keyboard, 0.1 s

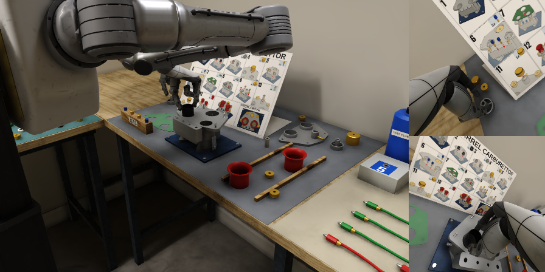R -62 406 1042, 2 100 0, 90 -2 43, 19, tips 15 27 134, 17 76 135, 7 48 68, -11 46 60. L -149 481 1393, 0 100 0, -76 0 -65, 13, tips 15 -30 135, 17 -71 135, 7 -47 80, -11 -43 71. Base. Camera 537, -1 45 89, 100 2 0

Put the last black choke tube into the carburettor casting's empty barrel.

R> a1 f2 x15
